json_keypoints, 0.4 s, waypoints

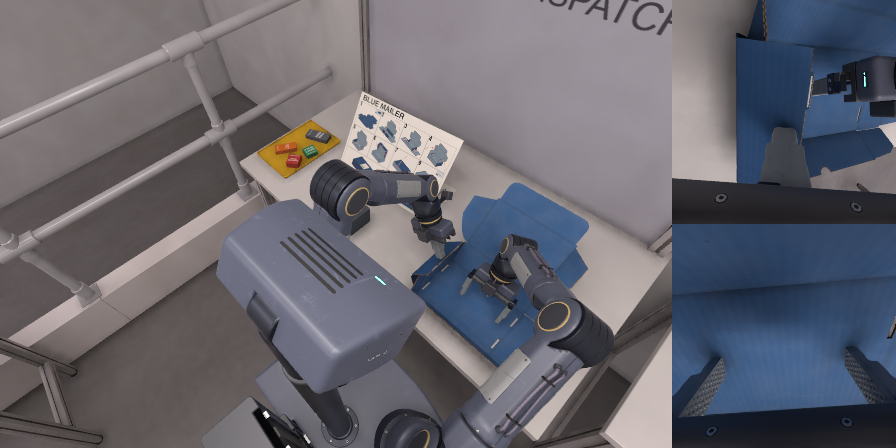R 483 -30 817, -34 -1 -94, 2 -100 0, 109. L 465 126 934, 0 -43 -90, 1 -90 43, 0. Base. Camera -48 -148 1831, 33 50 -80, 76 -65 -9
{"right": {"points": [524.3, -29.0, 930.1, 482.2, 35.0, 817.3, 484.4, -94.5, 817.4]}, "left": {"points": [465.3, 178.0, 1041.7, 465.5, 117.0, 937.9, 465.3, 135.1, 929.2]}, "base": [0.0, 0.0, 0.000]}

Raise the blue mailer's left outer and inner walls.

{"right": {"points": [523.4, -29.3, 922.4, 481.5, 35.0, 809.7, 482.9, -94.8, 809.8]}, "left": {"points": [465.7, 168.7, 1034.2, 466.4, 102.6, 933.5, 466.2, 120.5, 923.8]}, "base": [0.0, -0.1, 0.000]}
